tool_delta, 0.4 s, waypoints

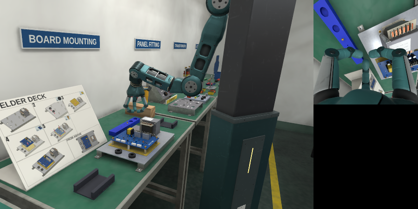R -94 356 1090, 1 100 -1, 20 -1 -98, 17, tips 0 -17 136, 14 8 136, -15 8 136. Base. Camera 1270, 2 27 96, 100 -6 0

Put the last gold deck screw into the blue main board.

R469424545501499511499t500501500i500500500m501500500 B500500501
